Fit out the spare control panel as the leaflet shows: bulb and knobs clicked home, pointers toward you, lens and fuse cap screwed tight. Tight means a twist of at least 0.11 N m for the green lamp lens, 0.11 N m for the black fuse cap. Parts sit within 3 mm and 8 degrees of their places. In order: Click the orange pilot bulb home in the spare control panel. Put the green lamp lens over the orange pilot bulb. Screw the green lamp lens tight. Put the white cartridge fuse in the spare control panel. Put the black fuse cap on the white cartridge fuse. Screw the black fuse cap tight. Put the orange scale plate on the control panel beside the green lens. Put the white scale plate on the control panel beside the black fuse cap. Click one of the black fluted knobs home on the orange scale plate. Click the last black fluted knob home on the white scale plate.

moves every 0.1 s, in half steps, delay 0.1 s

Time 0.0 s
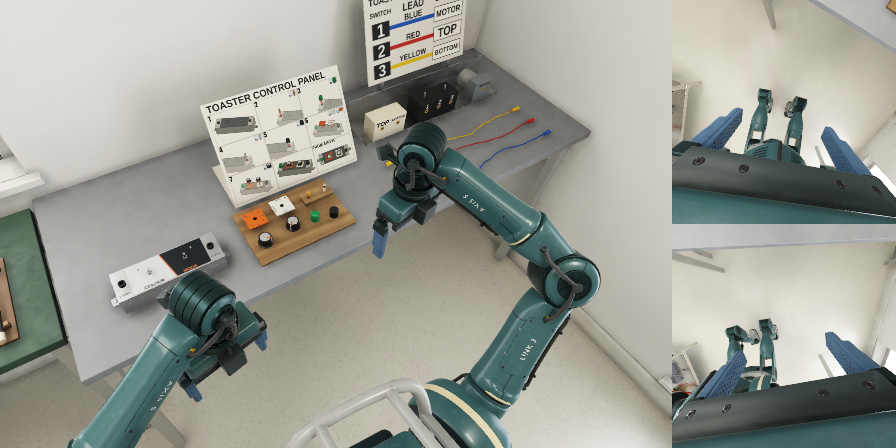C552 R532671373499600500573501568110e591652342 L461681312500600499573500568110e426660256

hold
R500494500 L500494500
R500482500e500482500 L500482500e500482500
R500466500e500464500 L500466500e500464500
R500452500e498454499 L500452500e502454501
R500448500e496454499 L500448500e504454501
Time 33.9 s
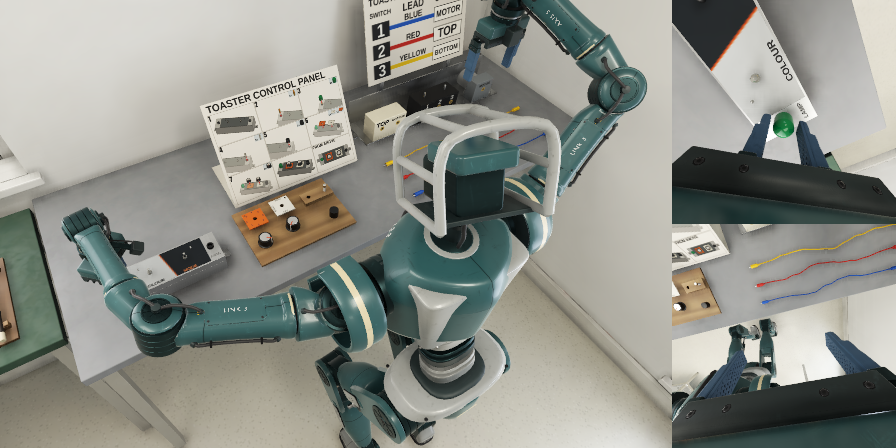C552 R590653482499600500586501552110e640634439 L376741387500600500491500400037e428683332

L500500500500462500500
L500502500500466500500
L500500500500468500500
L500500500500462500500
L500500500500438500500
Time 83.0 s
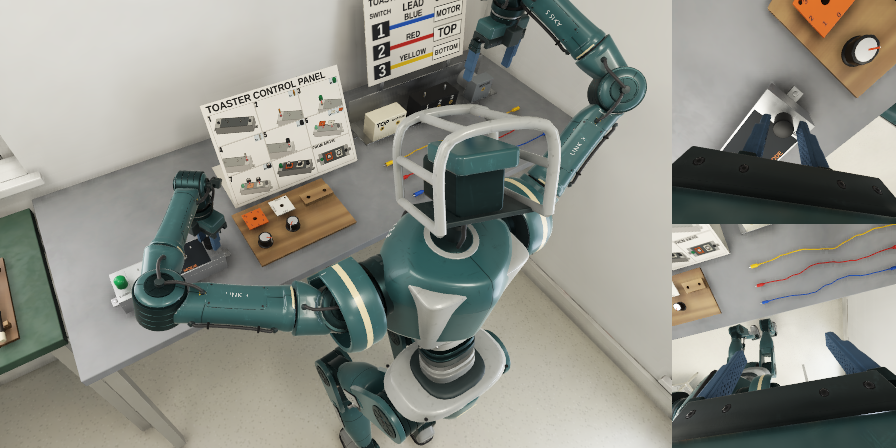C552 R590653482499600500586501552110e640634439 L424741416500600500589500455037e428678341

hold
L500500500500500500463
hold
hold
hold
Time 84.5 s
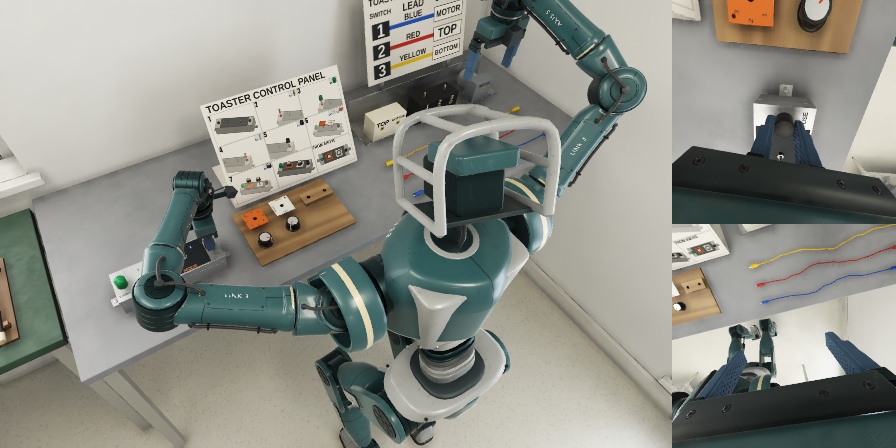C552 R590653482499600500586501552110e640634439 L424741416500600500535500406026e427679341

L500500500499534502500
L500500500499536502500e501496498
L500500500500536500500
L500500500500534500500
L500500500500538500500
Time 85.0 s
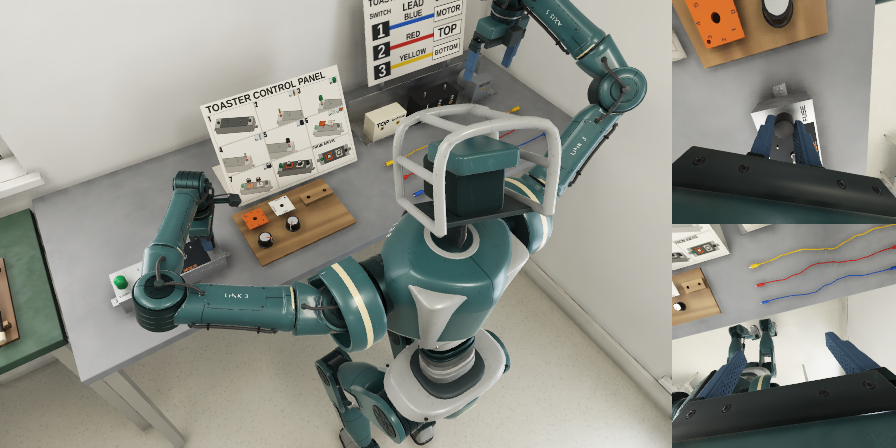C552 R590653482499600500586501552110e640634439 L424741416500600500502500400026e427679341

L500500500500564500500
L500500500499584502500
L500500500499572502500e501498498
L500500500500550500500
L500500500500538500500
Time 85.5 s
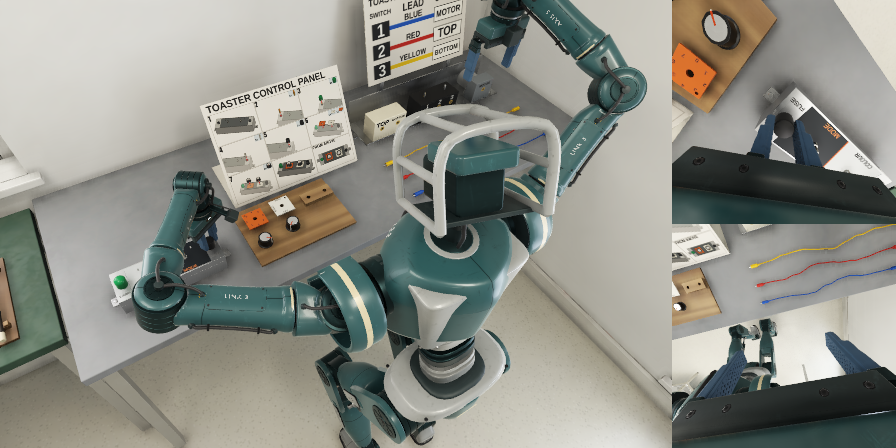C552 R590653482499600500586501552110e640634439 L424741416500600500446500416026e427679341

L500500500499534502500
L500500500499534502500
L500500500499540502500
L500500500499564502500
L500500500499588502500e500500500
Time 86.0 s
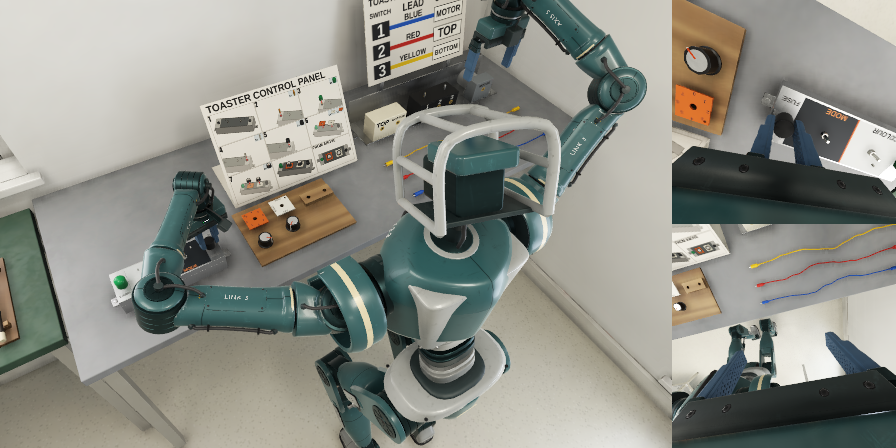C552 R590653482499600500586501552110e640634439 L424741416500600501417501445026e427680340

L500500500499600502500
L500500500499604502500
L500500500499606502500e500500500
L500500500499600502500
L500500500499576504500
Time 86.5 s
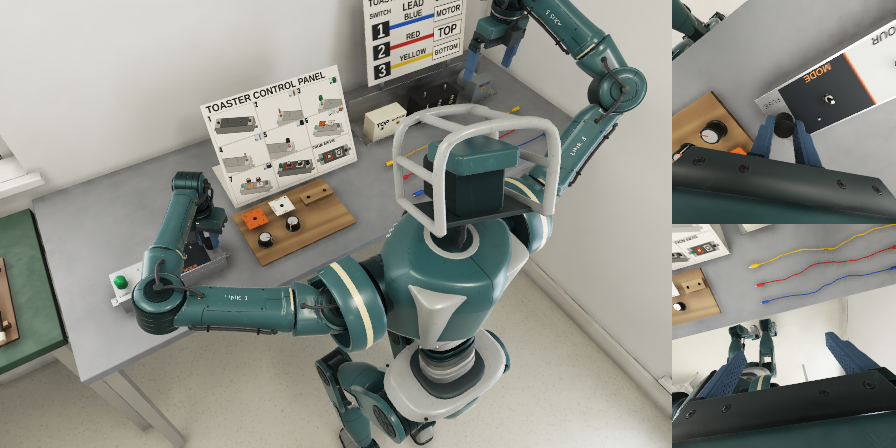C552 R590653482499600500586501552110e640634439 L424741416501600500409501542026e427680341

L500500500499550502500
L500500500499538502500
L500500500501534503500
L500500500501534503500
L500500500499540502500
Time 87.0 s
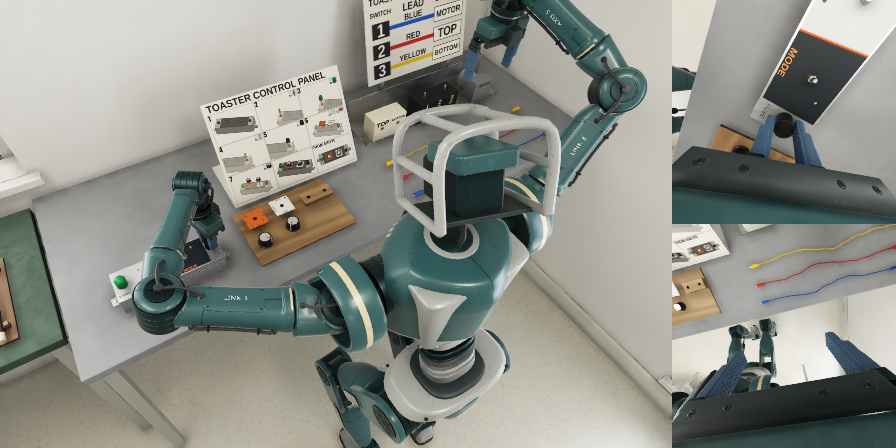C552 R590653482499600500586501552110e640634439 L424741416501600500428500569026e427681341

L500500500499564502500e501498498
L500500500501584503500
L500500500500572500500
L500500500500550500500
L500500500502538501500
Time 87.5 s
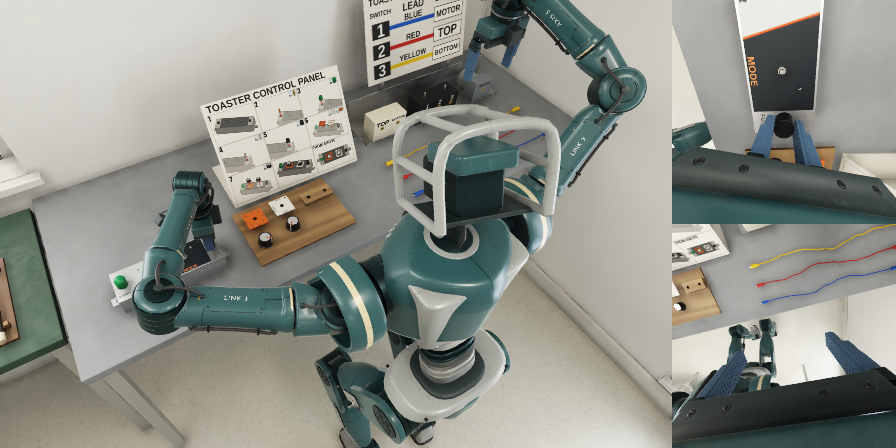C552 R590653482499600500586501552110e640634439 L424741416500600500479500598026e427681341

L500500500500534500500
L500500500500534500500e501496498
L500500500500538500500
L500500500499564502500
L500500500499584502500
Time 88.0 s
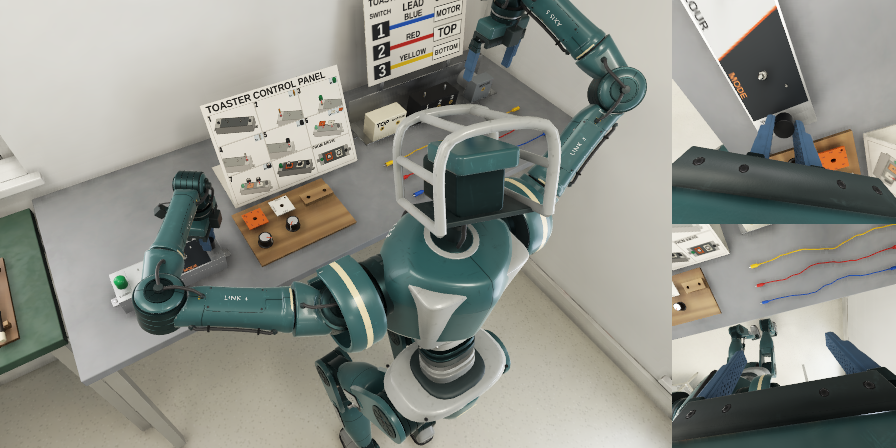C552 R590653482499600500586501552110e640634439 L424742416500600500520500598026e427681341

L501500498500572500500
L501500498500550500500
L501500498499538502500e501496498
L501500498500534500500
L501500498500534500500
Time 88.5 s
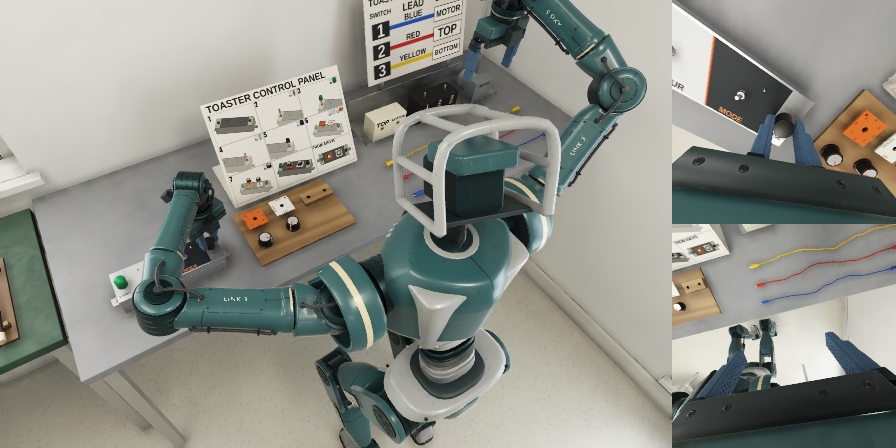C552 R590653482499600500586501552110e640634439 L424742416500600501565500576026e427682340

L501500498500540500500
L501500498497564501500
L501500498497582501500
L501500498499558502500
hold
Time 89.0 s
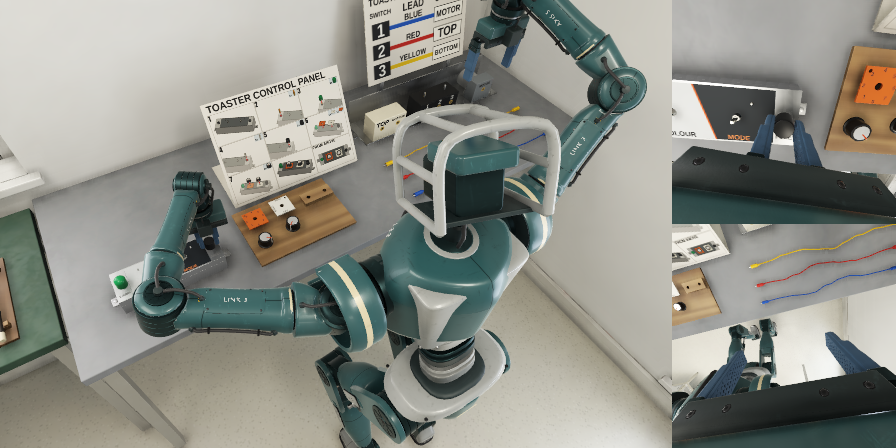C552 R590653482499600500586501552110e640634439 L424742416500600501594500533026e427683340

hold
hold
L501500498498494499515e501490503
L501500498498482499511
L500498500499448502500
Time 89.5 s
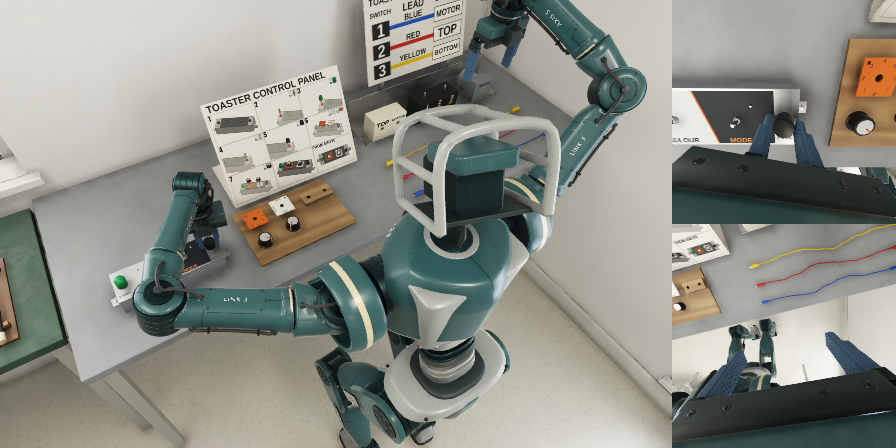C552 R590653482499600500586501552110e640634439 L424742416501600500593499537037e427682340

L500500500500416500500
L500500500500400500500
L500500500500396500500
L500500500502396501500e501496498
L500500500503396499500
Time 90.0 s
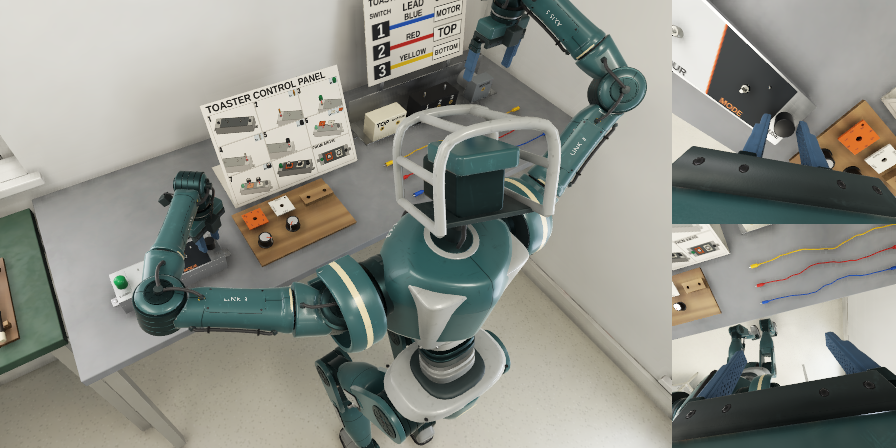C552 R590653482499600500586501552110e640634439 L424742416500600500530500595037e427682340

L500500500501396498500
L500500500501396498500e501494503
L499500502500396500500
L500498500500396500500
L500500500500396500500
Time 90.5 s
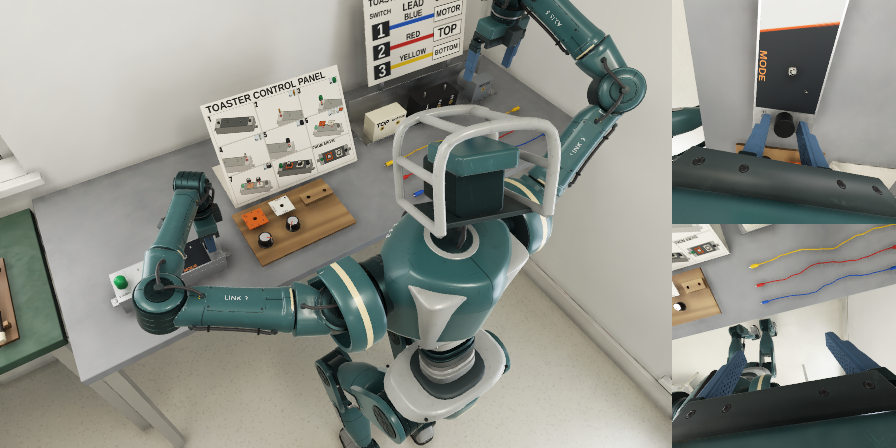C552 R590653482499600500586501552110e640634439 L424741416500600500438500578037e427681341

L500500500502396501500e501494498
L500500500502398501500
L500500500501398498500
L500502500501396498500
L500500500500396500500e501494503
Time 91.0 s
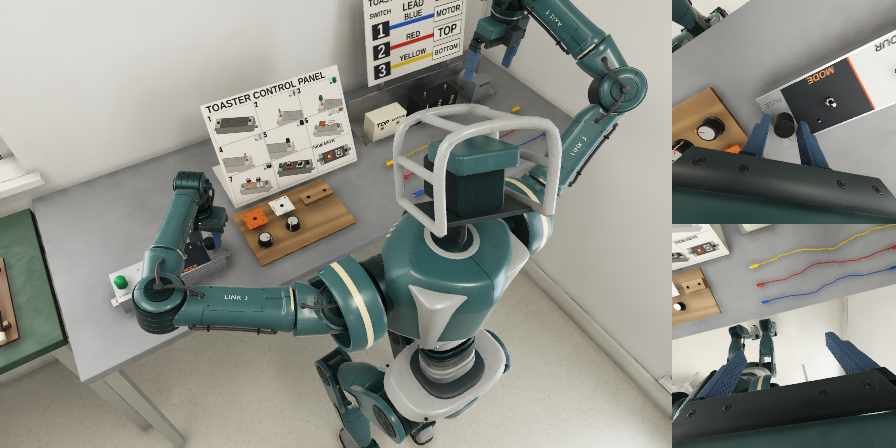C552 R590653482499600500586501552110e640634439 L424742416500600500401500483037e427680341

L500500500500396500500
L500500500500400500500
L500500500501426498500
L500500500502452501500
L500500500500464500500
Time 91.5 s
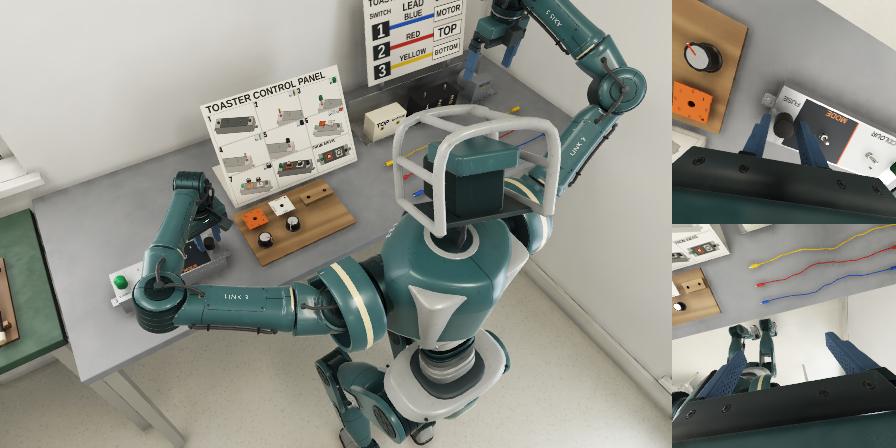C552 R590653482499600500586501552110e640634439 L424742416500600500433500426037e427680341

L500500500500466500500e501490503
L500500500500466500500
L500498500500462500500
L500500500500438500500
L500500500501412498500
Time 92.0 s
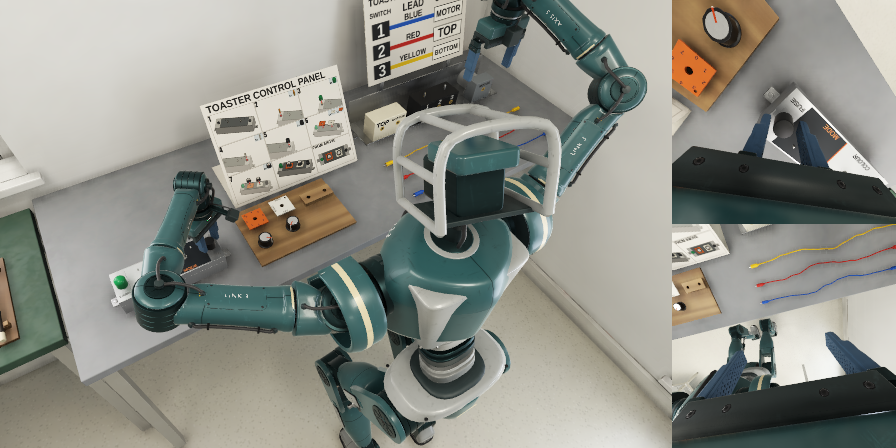C552 R590653482499600500586501552110e640634439 L424741416500600500469500405037e427679341

L502500501501398498500
L500500500500396500500
L500500500500396500500e502492501
L500500500500396500500
L500500500500396500500
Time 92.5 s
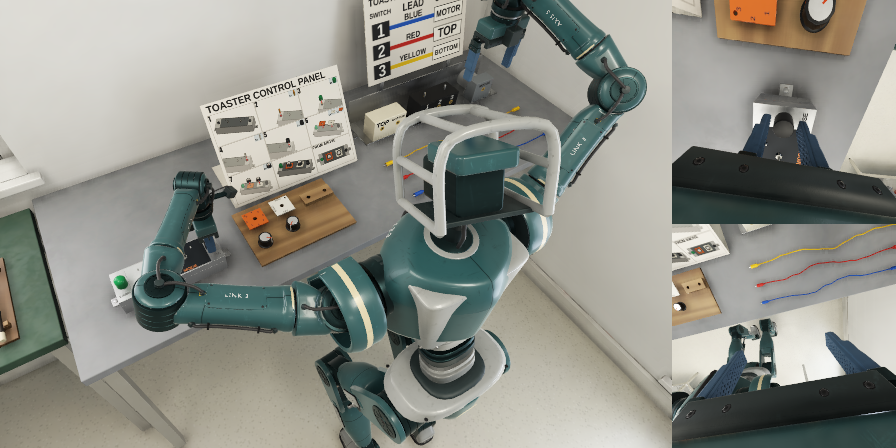C552 R590653482499600500586501552110e640634439 L424741416500600500568500426037e428678341

L500500500500404500500
L500500500502440501500
hold
L500500500500496500500
L500500500501500498463
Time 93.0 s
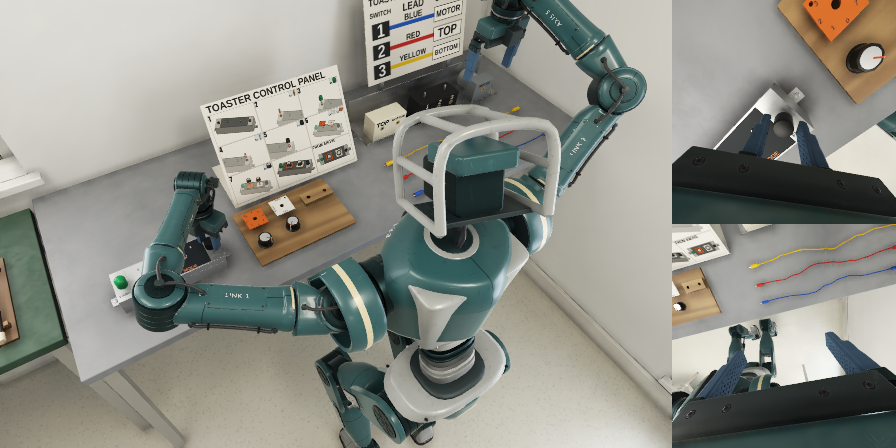C552 R590653482499600500586501552110e640634439 L424741416499600500590501456037e428678341

hold
hold
hold
L500500500497508501500
L500500500497544501500e501494504
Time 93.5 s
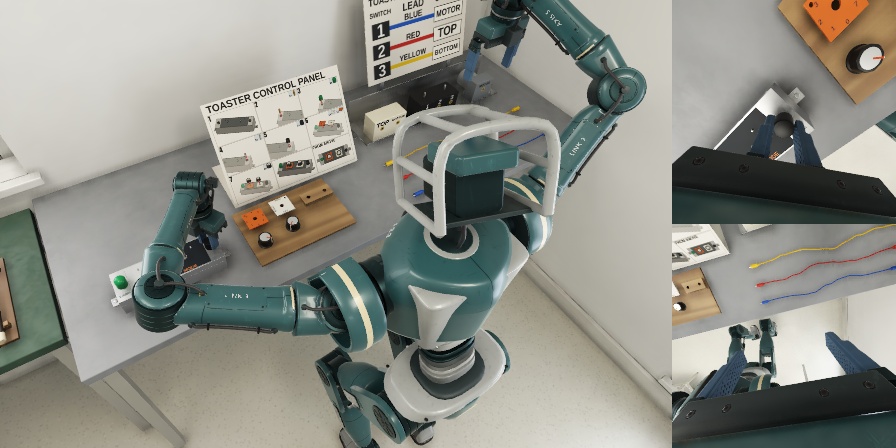C552 R590653482499600500586501552110e640634439 L424742416500600500586500450026e428678341

L500500500500582500500
L500500500500600500500
L500500500500600500500
L500500500500576500500e500498500
L500500500499550502500
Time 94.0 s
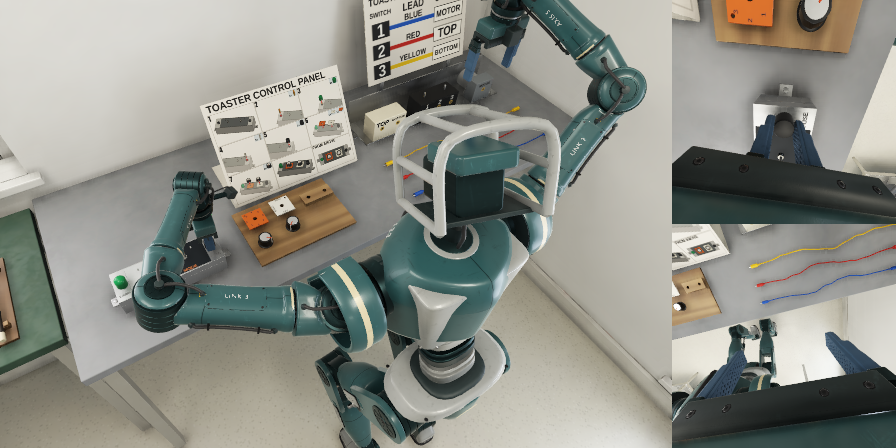C552 R590653482499600500586501552110e640634439 L424742416500600500525500403026e427678341

L500500500499538502500
L500500500500534500500
L500500500500534500500
L500500500500540500500
L500500500500564500500
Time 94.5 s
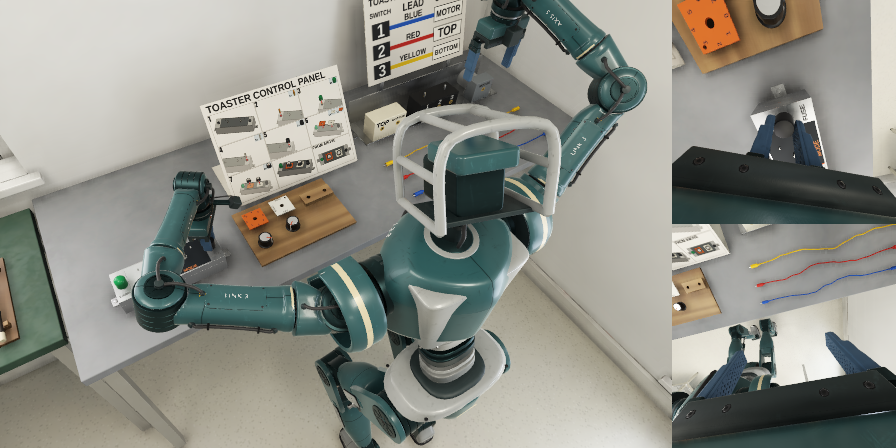C552 R590653482499600500586501552110e640634439 L424742416500600500494500400026e427679341

L500500500499588502500
L500500500499602502500e501498498
L500500500499600502500
L500500500499576502500
L500500500499550502500
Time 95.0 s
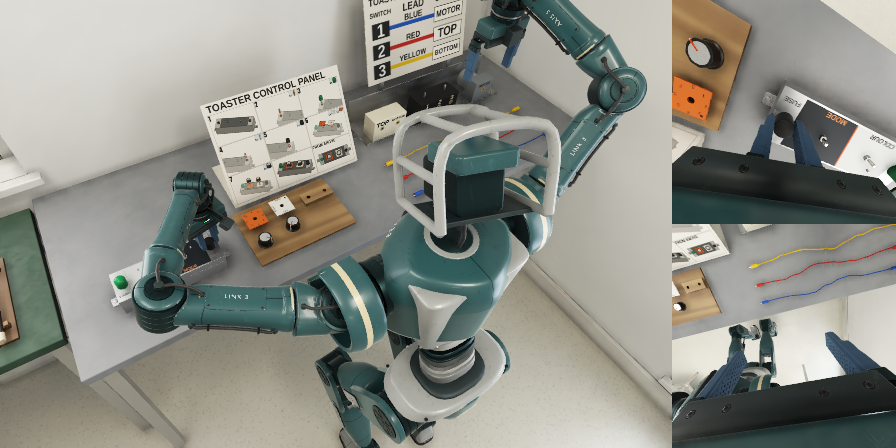C552 R590653482499600500586501552110e640634439 L424742416500600501422501437026e427679340

L500500500499536502500
L500500500497534501500
L500500500497534501500
L500500500500534500500
L500500500500534500500
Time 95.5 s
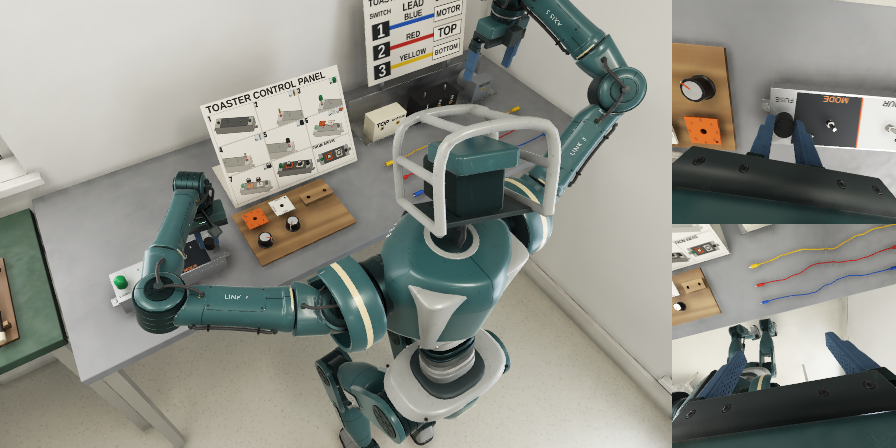C552 R590653482499600500586501552110e640634439 L424742416500600500405500469026e427680341

L500500500499536502500
L500500500499536502500
L500500500499534502500e501496498
L500500500500534500500
L500500500499538502500
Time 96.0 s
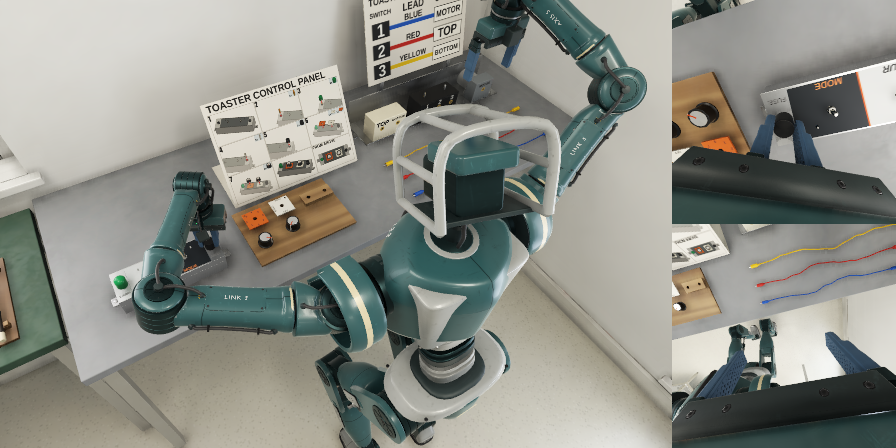C552 R590653482499600500586501552110e640634439 L424742416501600500400501499026e427680341

L500500500499562502500
L500500500499590502500
L500500500499602502500e501498498
L500500500499604502500
L500500500499606502500
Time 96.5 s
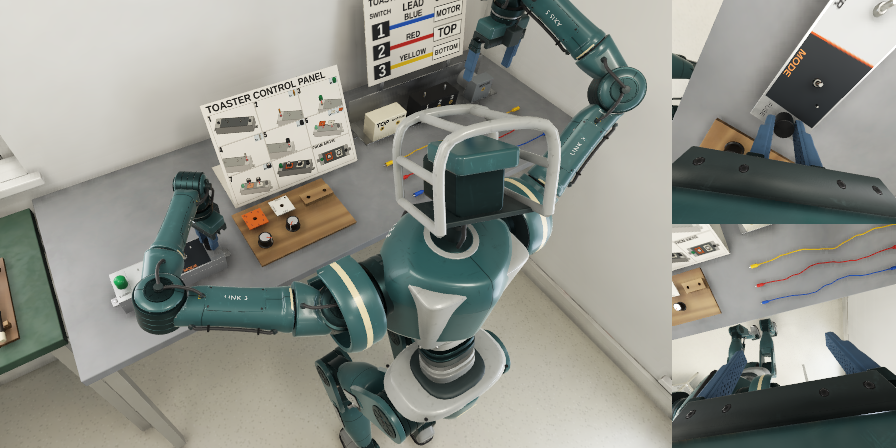C552 R590653482499600500586501552110e640634439 L424742416500600500429500570026e427680341

L500500500499606502500
L500500500500604500500e500500500
L500500500500604500500
L500500500499604502500
L500500500499604502500
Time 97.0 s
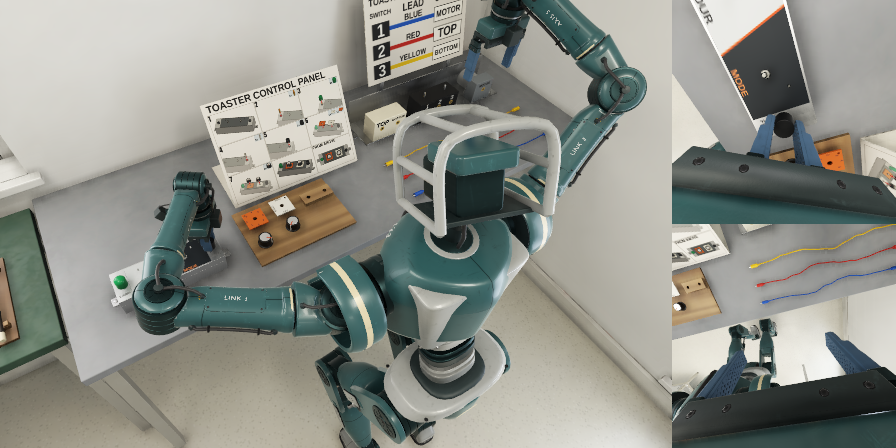C552 R590653482499600500586501552110e640634439 L424742416500600500519500598026e427682341

L500500500499606502500e500498500
L500500500500606500500
L500500500499604502500
L501500498499598502500
L501500498499562502500
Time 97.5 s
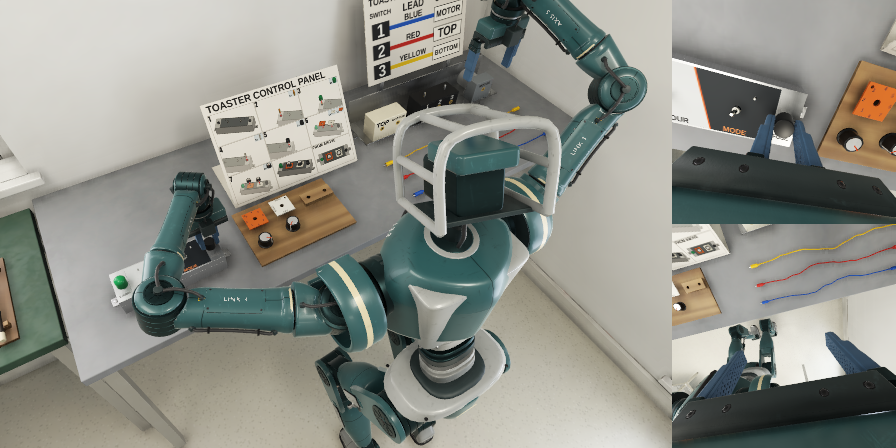C552 R590653482499600500586501552110e640634439 L424742416500600501592499540026e427682340

L500500500497522501500
hold
hold
L501500498500494500514
L501500498500482500511
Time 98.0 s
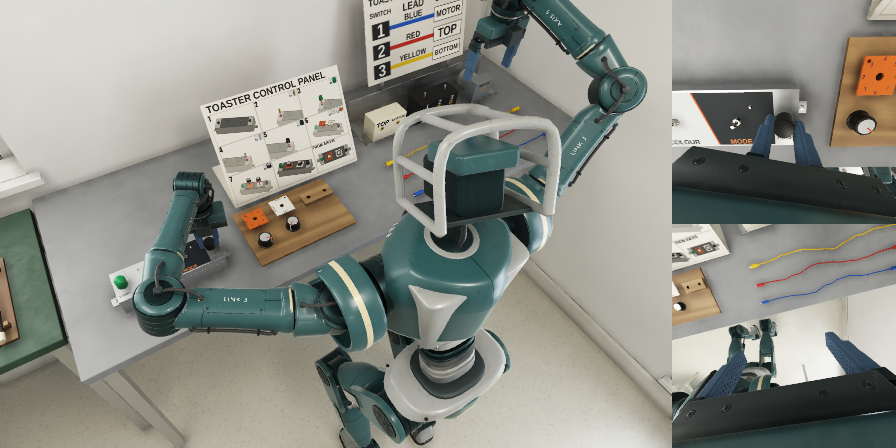C552 R590653482499600500586501552110e640634439 L424742416500600500595499532026e427683340

L500500500500448500500e501492503
L500500500500416500500
L500498500500400500500
L500500500500396500500
L500500500500396500500
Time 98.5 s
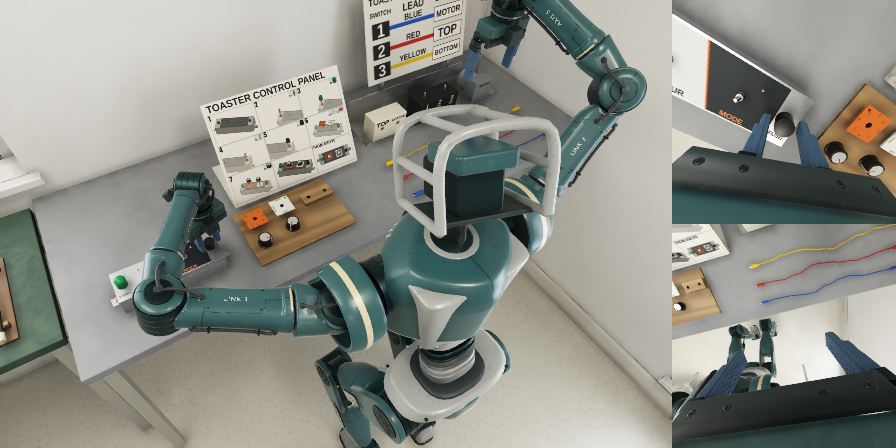C552 R590653482499600500586501552110e640634439 L424742416500600500539500592037e427682341

L500500500501396498500e501494498
L500500500503396499500
L499500502502396501500
L500500500500396500500
L500500500501398498500e502490501
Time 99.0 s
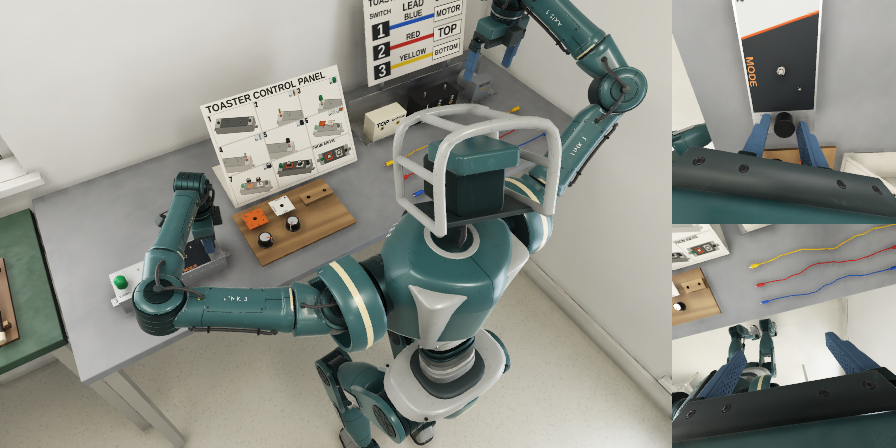C552 R590653482499600500586501552110e640634439 L424742416500600500446500584037e427681341

L500500500501398498500
L500498500500396500500
L500500500500396500500
L500502500500396500500
L500500500500396500500
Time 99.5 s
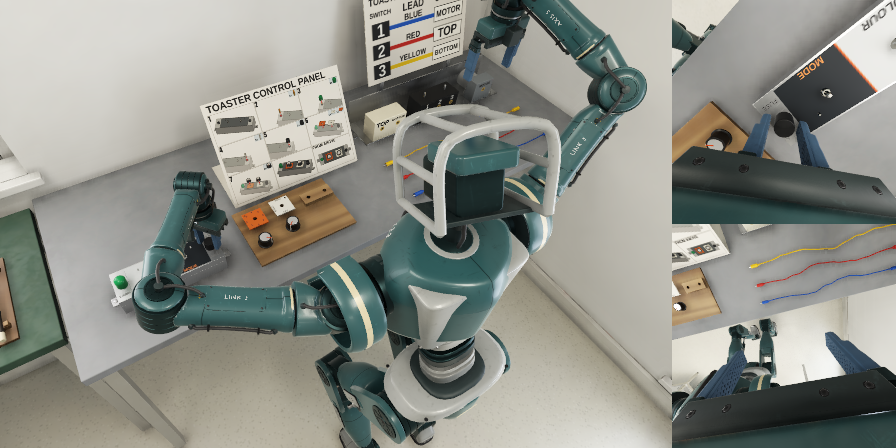C552 R590653482499600500586501552110e640634439 L424742416500600500401500513037e427680341

L500500500500396500500e501496498
L500500500503396499500
L500500500503396499500e501494496
L500500500500398500500
L500500500500398500500
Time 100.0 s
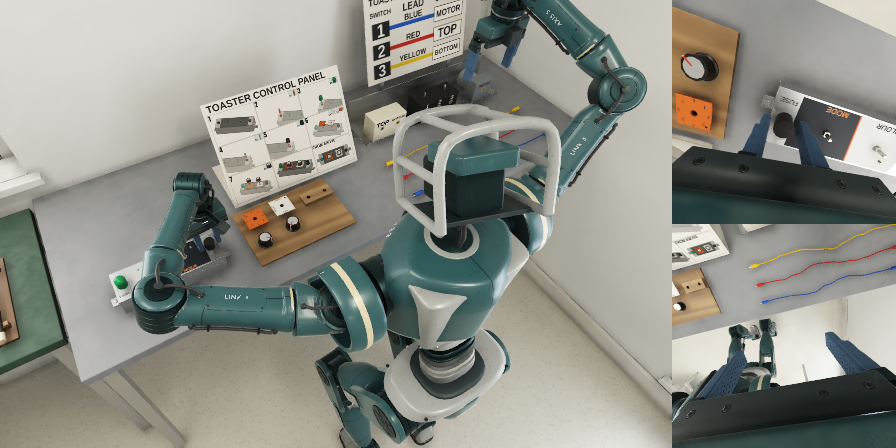C552 R590653482499600500586501552110e640634439 L424742416500600500434500425037e427679341

L500500500500396500500
L500500500501396498500e501492503
L500500500501396498500
L500498500500396500500
L500500500500396500500
